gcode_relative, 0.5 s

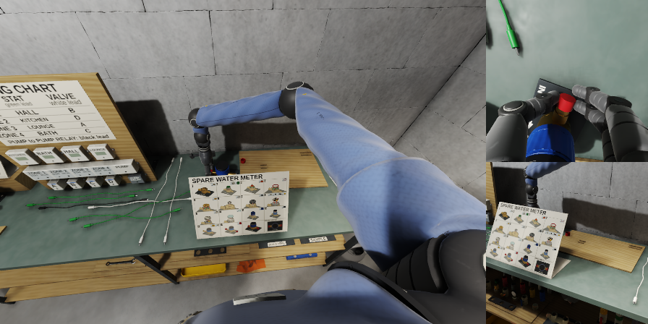R 842 -20 37, 0 0 -100, 99 -13 0, 22, tips 0 -24 176, 15 18 176, -15 23 178. Base. Head -16 46. Camera 137 -26 825, 66 -19 -72, -28 -96 0

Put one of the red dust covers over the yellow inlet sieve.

G91 G1 X0.0 Y0.0 Z0.0 A0.0 B0.0 C0.0 S28.9
M100 (thumb) 0.0 -9.9 2.8
M100 (index) 0.0 3.5 -0.5
M100 (middle) 0.0 13.3 3.5
